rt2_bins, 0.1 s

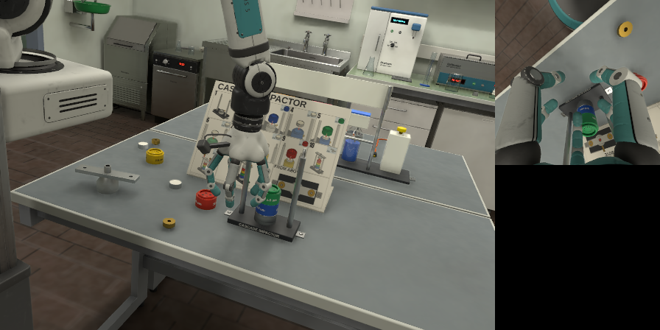R 368 -271 123, 0 0 -100, 99 14 0, 73, tips 0 -45 147, 42 -14 146, 26 36 147, -26 36 147, -42 -13 147. Base. Camera -356 -601 522, 85 37 -38, 45 -88 14

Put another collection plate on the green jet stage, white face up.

0 131 150 125 128 128 128 137 128 128 128 128 128 128 128 128 128 128 128 128 128 128 128 128 128 128
